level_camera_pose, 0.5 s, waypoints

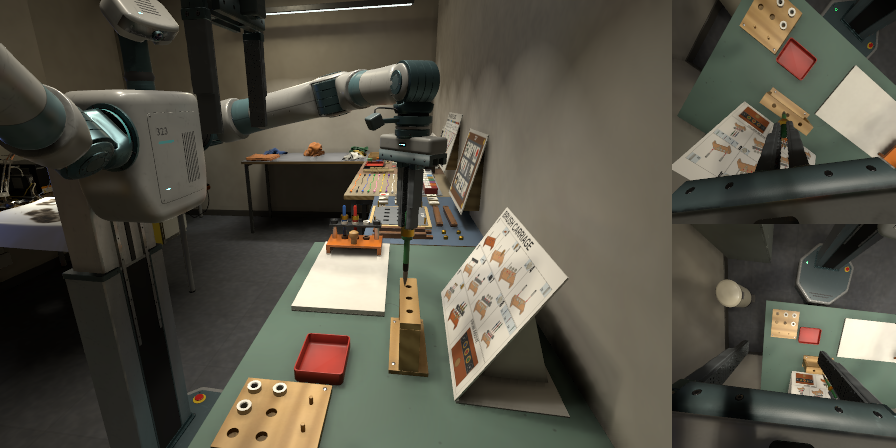R -132 17 521, 0 100 0, 20 0 98, 128. L 137 223 707, -1 100 1, -59 -1 81, 11. Base. Camera 528, -1 30 95, 100 3 0
R467504380500600500520500598128 L534556427499600501441499581011 B500500500

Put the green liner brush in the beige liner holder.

L535563418500600501441500581000
